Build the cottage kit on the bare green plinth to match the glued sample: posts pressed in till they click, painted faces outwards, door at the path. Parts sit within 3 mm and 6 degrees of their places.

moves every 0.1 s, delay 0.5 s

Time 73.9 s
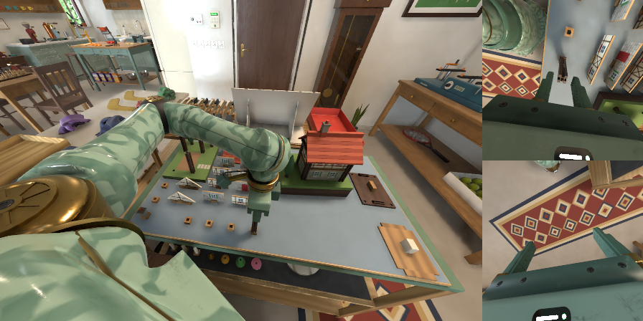C542 R620576182500600500534500594110e576500128 L512603308499600500515500599033e449546343 E539542

L500499500500500500467
hold
hold
hold
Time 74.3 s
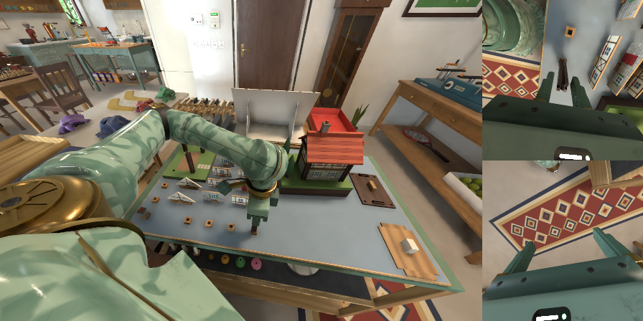C542 R620576182500600500534500594110e576500128 L512608308499600500515501599032e449550343 E539542

hold
L500496500
L500491500
L499484500
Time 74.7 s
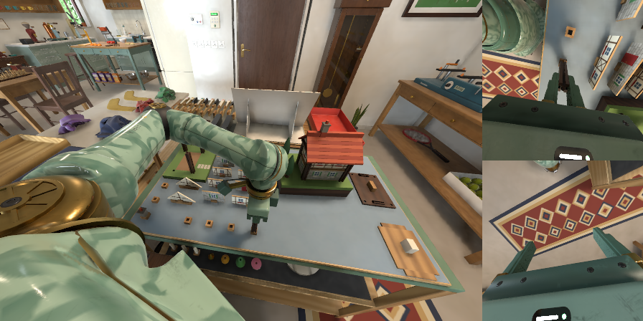C542 R620576182500600500534500594110e576500128 L512608308499600500515501599015e449550343 E539542

L499480500
L500482499
L500488499
hold
L500498500
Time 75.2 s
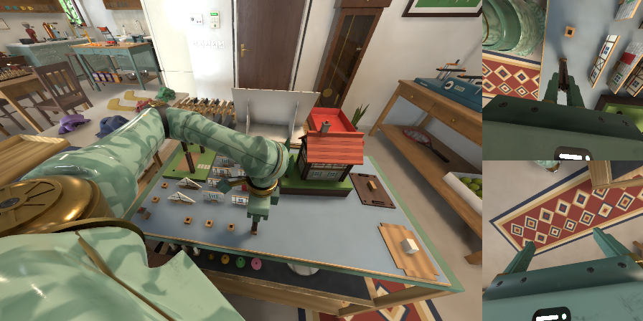C542 R620576182500600500534500594110e576500128 L512605308499600500515501599015e449549343 E539542

hold
hold
L498495501
L495490504
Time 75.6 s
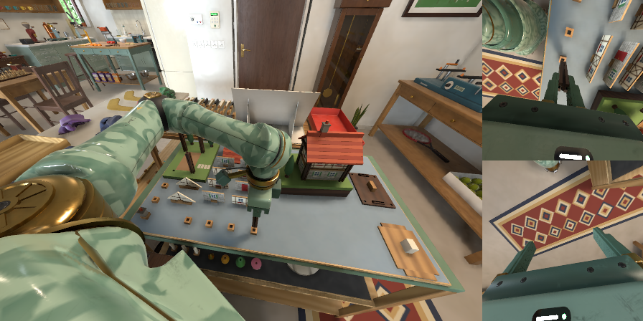C542 R620576182500600500534500594110e576500128 L512599308499600500515500599015e449544343 E539542

L486489511
L475491519
L465493526
L460493530
L458492533
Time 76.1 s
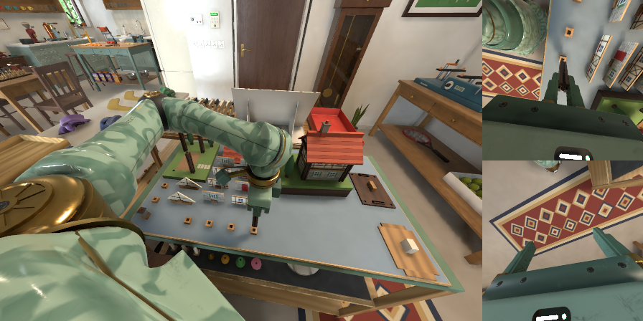C542 R620576182500600500534500594110e576500128 L511598308499600499515501599015e449543343 E539542

L457492534
L456493533501499501500
L457493532
L457492533
